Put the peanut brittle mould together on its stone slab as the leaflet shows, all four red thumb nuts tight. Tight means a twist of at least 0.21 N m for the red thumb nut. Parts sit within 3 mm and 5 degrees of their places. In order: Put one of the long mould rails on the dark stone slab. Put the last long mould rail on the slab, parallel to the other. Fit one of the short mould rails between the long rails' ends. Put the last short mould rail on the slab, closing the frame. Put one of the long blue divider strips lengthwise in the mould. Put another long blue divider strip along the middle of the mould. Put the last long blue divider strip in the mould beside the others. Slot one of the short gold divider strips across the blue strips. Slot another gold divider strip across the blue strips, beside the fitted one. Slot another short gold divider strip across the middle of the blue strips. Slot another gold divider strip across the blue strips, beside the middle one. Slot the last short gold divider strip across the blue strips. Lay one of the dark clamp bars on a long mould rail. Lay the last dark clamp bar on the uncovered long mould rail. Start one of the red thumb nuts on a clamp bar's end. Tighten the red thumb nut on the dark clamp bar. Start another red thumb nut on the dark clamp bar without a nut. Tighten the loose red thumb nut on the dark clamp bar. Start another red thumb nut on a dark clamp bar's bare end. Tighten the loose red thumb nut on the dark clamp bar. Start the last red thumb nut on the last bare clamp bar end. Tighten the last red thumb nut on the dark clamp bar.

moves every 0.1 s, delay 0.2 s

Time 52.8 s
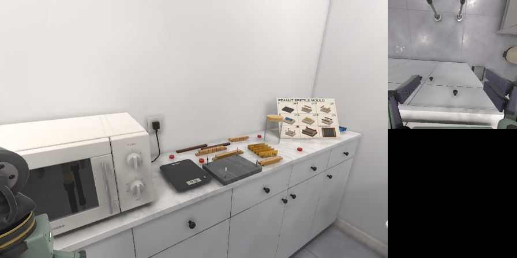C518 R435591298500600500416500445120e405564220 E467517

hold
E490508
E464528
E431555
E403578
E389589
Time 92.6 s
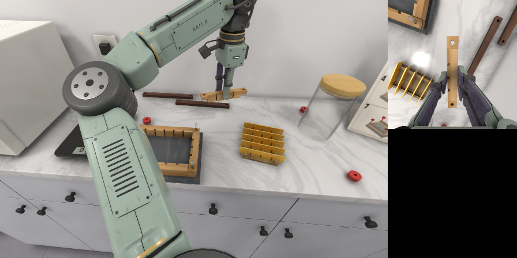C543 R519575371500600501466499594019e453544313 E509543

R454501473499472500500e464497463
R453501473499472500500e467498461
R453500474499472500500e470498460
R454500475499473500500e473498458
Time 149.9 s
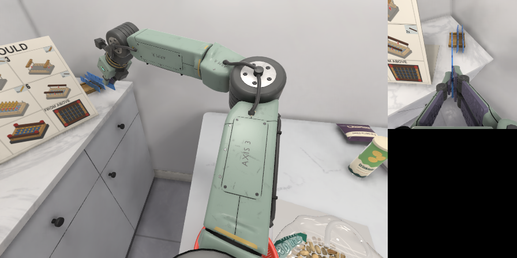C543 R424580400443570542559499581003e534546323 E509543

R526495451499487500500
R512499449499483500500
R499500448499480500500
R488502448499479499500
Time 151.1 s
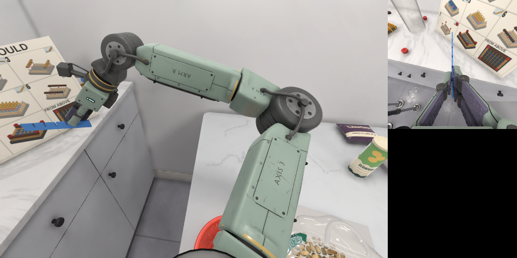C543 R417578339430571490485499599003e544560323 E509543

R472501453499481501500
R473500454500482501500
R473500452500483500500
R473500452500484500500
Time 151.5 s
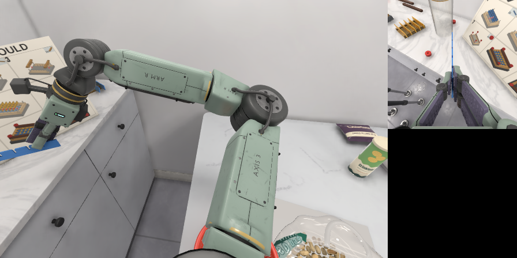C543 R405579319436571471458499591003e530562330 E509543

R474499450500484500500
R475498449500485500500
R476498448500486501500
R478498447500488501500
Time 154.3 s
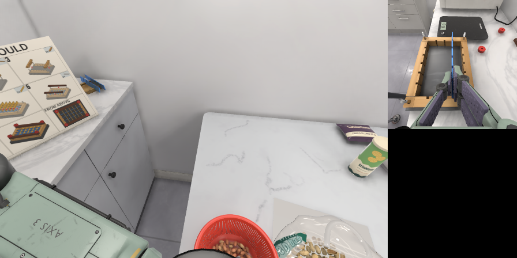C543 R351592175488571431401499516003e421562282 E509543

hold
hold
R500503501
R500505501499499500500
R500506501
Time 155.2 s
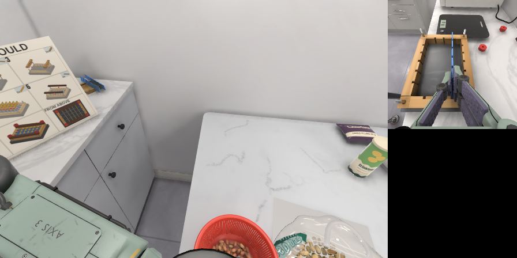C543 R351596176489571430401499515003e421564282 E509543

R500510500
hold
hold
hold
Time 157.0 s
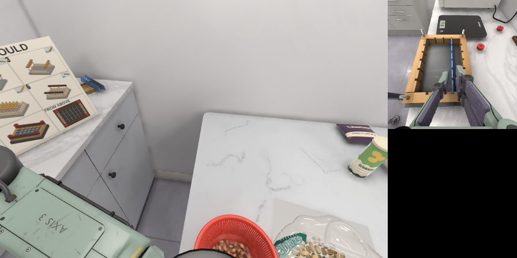C543 R352591181486571431402499518014e424560288 E509543

R510482548500508500500
R512484552500509500500
R512487554500510500500
R512490555500510500500
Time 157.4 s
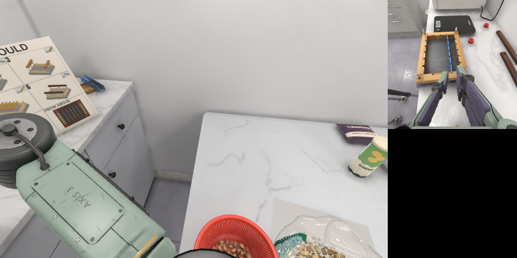C543 R355583199478570432404498529019e436554303 E509543

R513493555499510500500
R513495556499510500500
R514497557500510500500
R514499555500510500500
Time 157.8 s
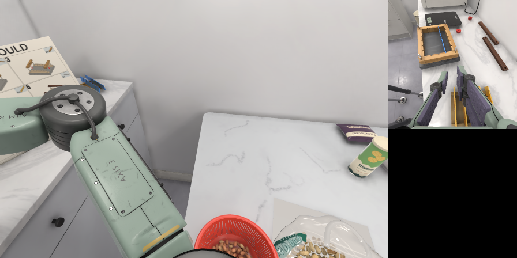C543 R361579222467569436410497544019e454553318 E509543

R514501555500511500500
R514502556500511500500
R514502557500512500500
R515502556500511500500
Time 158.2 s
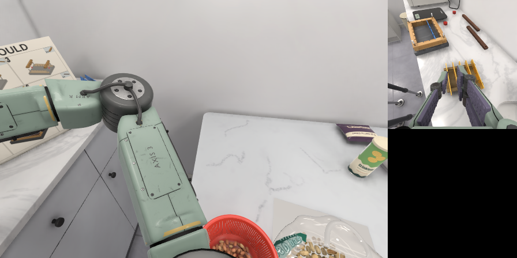C543 R367578246456569442419497558019e473554328 E509543

R515503556500512500500
R515504556500512500500
R515504554501512500500e541502505
R515503554501512501500e540500502
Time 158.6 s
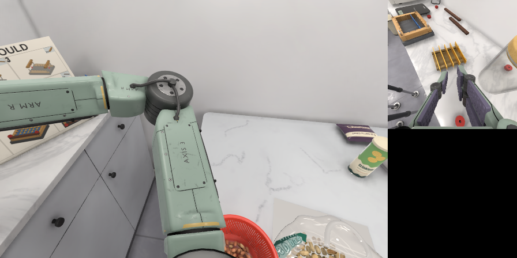C543 R374579270446568451430497572019e492556332 E509543

R516503556500513501500
R516503555500513500500
R516503555501514500500
R516502555501514500500
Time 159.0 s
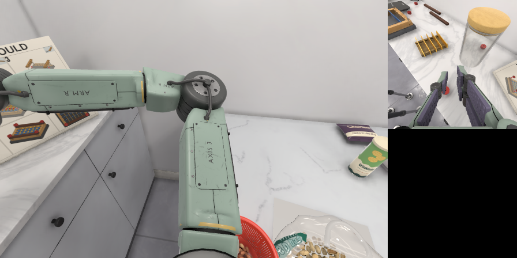C543 R381580294437568461444496583019e508557333 E509543

R517502556500514501500
R517502554500514501500
R517502554500514500500
R517501554501515500500
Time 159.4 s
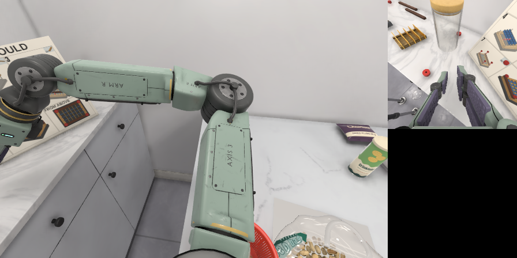C543 R388581317430567475462495593019e521558331 E509543

R517501554501515501500
R518500555501515501500
R518500554501515500500
R518500553501515500500
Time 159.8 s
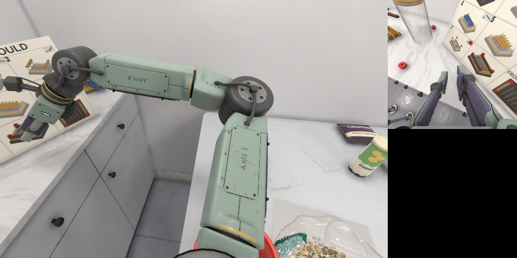C543 R395582341426566491483494598019e529558329 E509543

R519500554501516501500
R518500553501516501500
R519500555501516501500
R519501553501515500500
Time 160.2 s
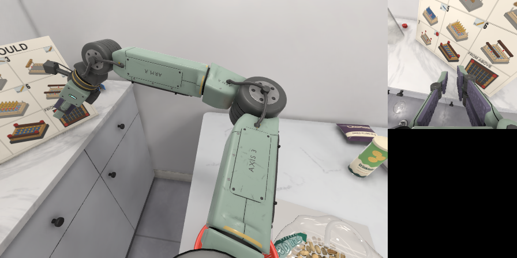C543 R403582364425566509506494600019e533556327 E509543

R518502555501516500500
R515502554501516501500
R507505554501515501500
R498507554501516500500
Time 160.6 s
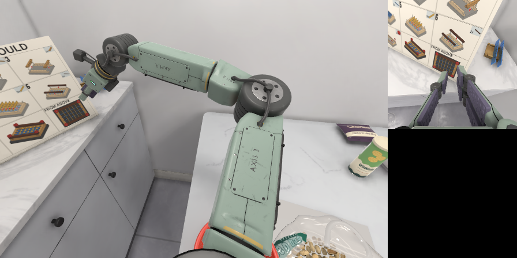C543 R411582387429565526528493596019e532555327 E509543

R486510552501516500500
R476512548502515500500
R470516543502513500500
R467517540502512500500
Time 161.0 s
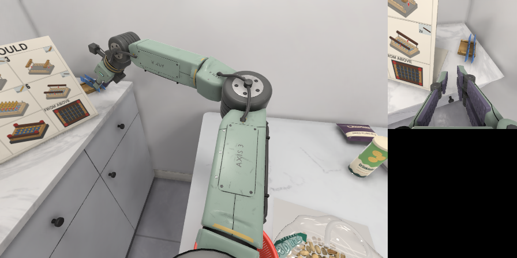C543 R409586409436565541548493587019e518555331 E509543

R469517532501510500500
R473515525501507500500
R480514518501504500500
R485512512
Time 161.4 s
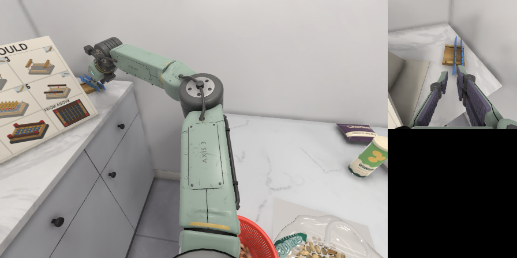C543 R397593425443565551561492579019e497560334 E509543

R491507506501501500500
hold
hold
R499500499
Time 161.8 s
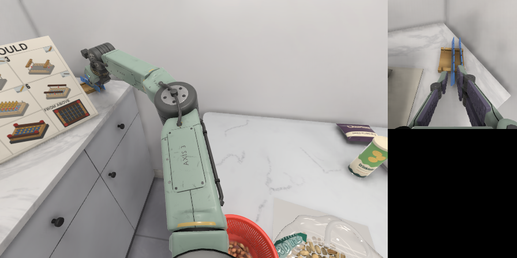C543 R392597430444564553563491577019e490563334 E509543

hold
hold
R496504504
R492509507
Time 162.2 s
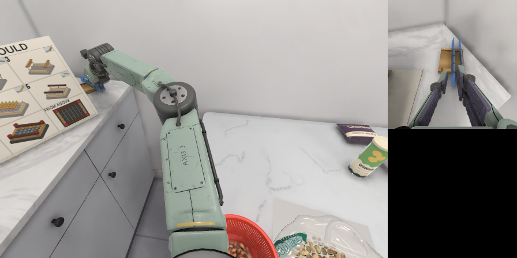C543 R392597430444564553563491577019e490563334 E509543

R488513510
R488513510
R490511509
R493509507
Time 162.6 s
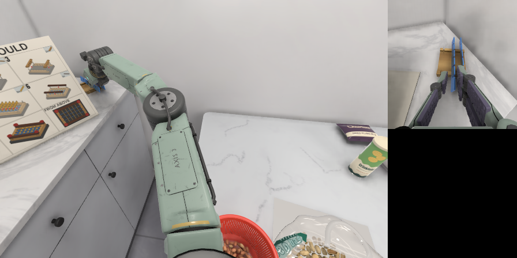C543 R388601433444564553563491577019e481568333 E509543

R496505504
hold
hold
R501499500500500501481
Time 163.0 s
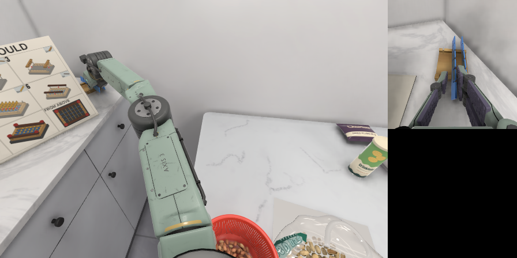C543 R385604435444564553563491577019e475570332 E509543

hold
R500500500500500500500
R499500500
hold
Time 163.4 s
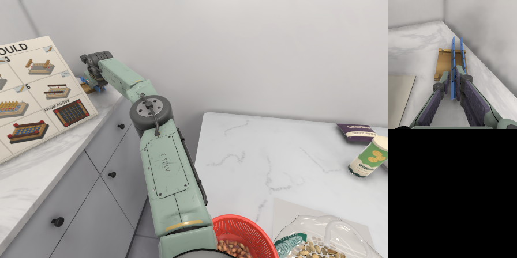C543 R386603435444564553563492577004e476570332 E509543

hold
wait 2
R501494499
R503488497
R507485495500499500500
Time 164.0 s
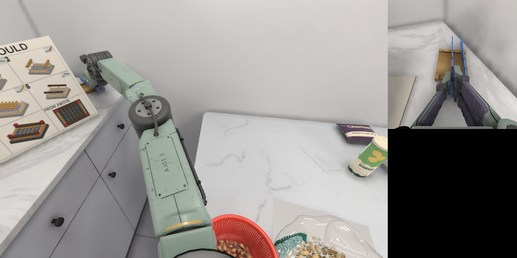C543 R386603435444564553563491577003e476570332 E509543

R511486494500498500500
R518485493500496500500
R524484490499495500500
R532483488499493501500
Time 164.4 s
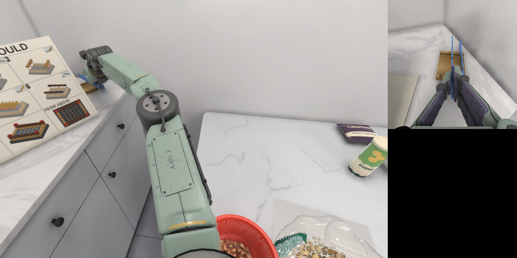C543 R389597433443564552562491578002e485565333 E509543

R539482485499491501500
R545481482499490500500
R548480479499489500500
R550479476499489500500
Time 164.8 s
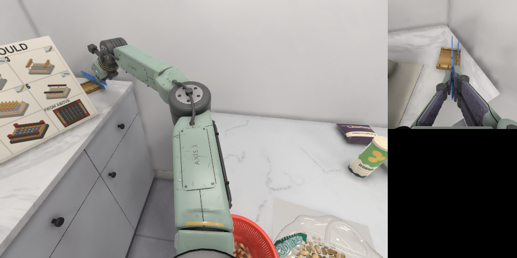C543 R404590428438564546554492584002e506562334 E509543

R550481473499489500500
R547483469499490500500
R544485464499491501500
R537487457499493501500
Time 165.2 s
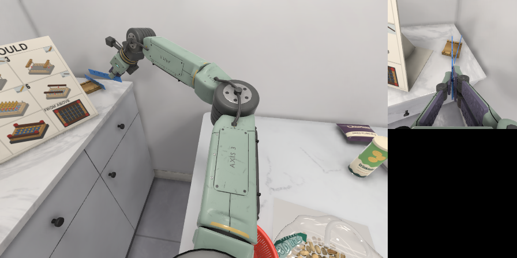C543 R424582417432564536541492591002e530560329 E509543

R531490451499494500500
R521494445499493500500e541494475
R511497442499491500500e534497477
R500499442499489500500e523501484
